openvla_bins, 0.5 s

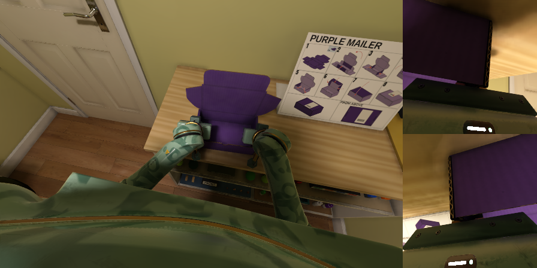R 205 -7 624, 10 -19 98, -99 -14 7, 9. L -13 -39 637, 11 -25 96, -99 -13 8, 9. Base. Camera 571, 0 -48 -88

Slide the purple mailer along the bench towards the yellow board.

128 123 119 128 128 128 0 127 124 120 127 128 129 0 128 128 128
